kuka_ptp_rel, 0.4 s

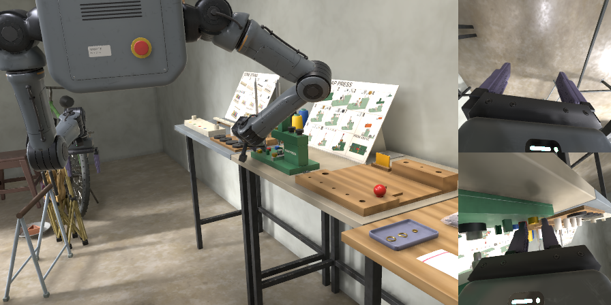R joints 169 121 138 109 44 -50 59, 426 -456 843, 71 -43 -56, 52 85 0, 29. L joints 7 0 -4 95 2 -102 2, 469 221 821, 0 0 -100, 0 100 0, 94. Torso joints 479. Base. Camera -1126 -71 1268, 95 -16 -26, -19 -98 -7

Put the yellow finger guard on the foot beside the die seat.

R: PTP_REL {A1 -2.86, A2 -6.50, A3 -0.02, A4 5.99, A5 -0.20, A6 -0.10, A7 -1.00}
L: PTP_REL {A1 -0.06, A2 0.00, A3 0.00, A4 0.04, A5 0.00, A6 0.00, A7 0.00}
